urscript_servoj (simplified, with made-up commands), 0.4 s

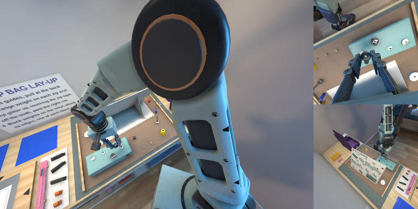R joints -55 27 26 110 -13 49 50, 125 430 974, -4 -4 -100, -62 78 -1, 28. Torso joints 392. Base. Camera -5 158 1525, 63 19 -75, 29 -96 0
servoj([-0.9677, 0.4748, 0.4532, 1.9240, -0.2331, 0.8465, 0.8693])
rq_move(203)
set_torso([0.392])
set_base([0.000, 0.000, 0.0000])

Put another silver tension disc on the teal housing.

servoj([-1.0430, 0.5305, 0.4832, 1.9083, -0.2828, 0.8207, 0.8402])
rq_move(222)
